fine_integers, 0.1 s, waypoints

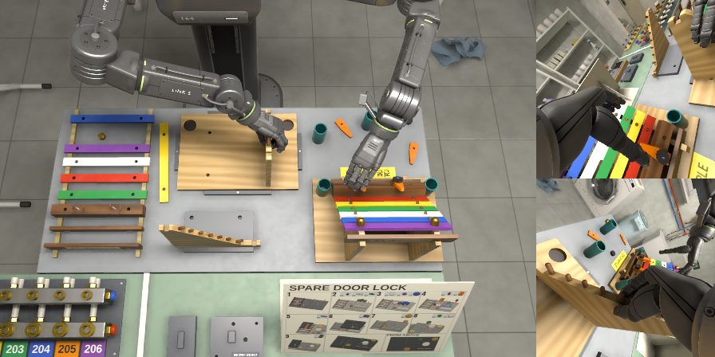R 447 156 165, 30 -1 -95, 1 100 -1, 8, tips 13 26 105, 19 46 106, 4 47 106, -10 63 102, -23 64 91. L 535 369 210, 10 0 -99, -82 56 -9, 81, tips 13 10 103, 18 -89 104, 3 -90 105, -11 -90 102, -24 -88 86. Base. Camera 931 145 1246, -34 1 -94, 0 100 0
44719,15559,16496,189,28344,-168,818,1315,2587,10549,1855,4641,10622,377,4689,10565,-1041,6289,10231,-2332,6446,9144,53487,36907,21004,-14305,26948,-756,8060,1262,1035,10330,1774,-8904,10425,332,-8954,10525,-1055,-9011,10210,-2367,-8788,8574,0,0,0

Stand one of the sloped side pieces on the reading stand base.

44680,15564,16336,182,28343,-172,0,1415,4731,9791,1640,3555,10156,405,3830,10113,-1043,6271,10228,-2325,6431,9144,53511,36834,21054,-14305,26947,-758,8060,1262,1034,10330,1774,-8905,10425,332,-8954,10525,-1055,-9011,10210,-2367,-8788,8574,6,7,0
